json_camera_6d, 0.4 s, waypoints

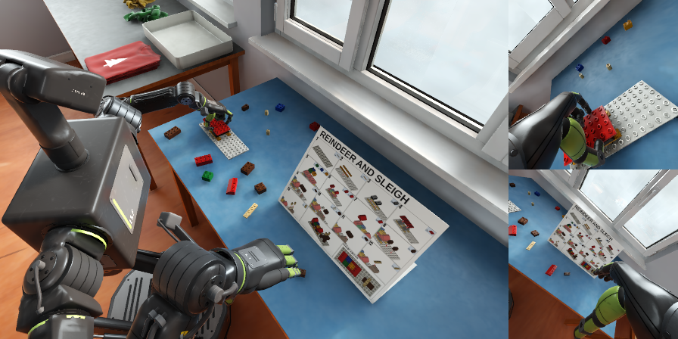R 4 193 546, 2 66 75, 78 -48 40, 96, tips 15 -12 123, 21 106 124, 4 106 125, -13 107 122, -28 104 102. L -142 -175 1258, 3 67 74, -84 42 -34, 36, tips 15 -12 112, 15 -81 113, 6 -45 63, -11 -43 56, -22 -42 51. Base. Camera 875, -2 -66 -75
{"right": {"position": [0.004, 0.193, 0.546], "rotation": [-0.621, -0.579, 0.529, 0.783, -0.477, 0.398], "gripper": 0.096, "thumb": [0.015, -0.012, 0.123], "index": [0.021, 0.106, 0.124], "middle": [0.004, 0.106, 0.125], "ring": [-0.013, 0.107, 0.122], "little": [-0.028, 0.104, 0.102]}, "left": {"position": [-0.142, -0.175, 1.258], "rotation": [0.543, 0.614, -0.573, -0.840, 0.420, -0.345], "gripper": 0.036, "thumb": [0.015, -0.012, 0.112], "index": [0.015, -0.081, 0.113], "middle": [0.006, -0.045, 0.063], "ring": [-0.011, -0.043, 0.056], "little": [-0.022, -0.042, 0.051]}, "base": [0.000, 0.000, 0.000]}

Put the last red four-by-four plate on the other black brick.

{"right": {"position": [0.003, 0.193, 0.546], "rotation": [-0.621, -0.579, 0.528, 0.783, -0.478, 0.398], "gripper": 0.096, "thumb": [0.015, -0.012, 0.123], "index": [0.021, 0.106, 0.124], "middle": [0.004, 0.106, 0.125], "ring": [-0.013, 0.107, 0.122], "little": [-0.028, 0.104, 0.102]}, "left": {"position": [-0.142, -0.169, 1.264], "rotation": [0.543, 0.614, -0.573, -0.839, 0.421, -0.344], "gripper": 0.021, "thumb": [0.014, -0.027, 0.109], "index": [0.017, -0.066, 0.110], "middle": [0.006, -0.045, 0.063], "ring": [-0.011, -0.043, 0.056], "little": [-0.022, -0.041, 0.051]}, "base": [0.000, 0.000, 0.000]}
